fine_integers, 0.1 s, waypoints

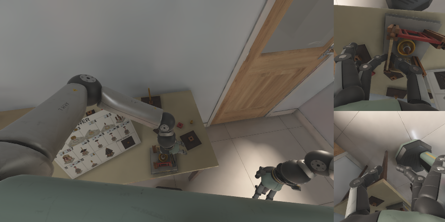R 262 -421 113, 0 1 -100, -96 28 0, 30, tips 0 -25 145, 23 101 131, 0 23 146, -23 100 131. L 371 6 105, 9 -9 -99, -25 96 -11, 1, tips 0 10 144, 23 -77 145, 0 -9 147, -23 -77 145. Base. Camera 126 4 849, 57 5 -82, 9 -100 0
26248,-42111,11299,-18865,25086,113,2963,0,-2459,14470,2303,10067,13096,0,2274,14618,-2303,10030,13127,37127,630,10509,-3961,30293,-1498,61,0,961,14404,2303,-7708,14536,0,-870,14673,-2303,-7699,14520,0,0,0

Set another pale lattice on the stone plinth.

26246,-42050,11324,-18861,25082,109,2924,0,-2431,14466,2303,10286,12885,0,2317,14640,-2303,10349,12814,37104,642,10585,-3966,30293,-1498,1382,0,1823,14412,2303,-8908,13887,0,-1574,14582,-2303,-8799,13970,-10,7,-3
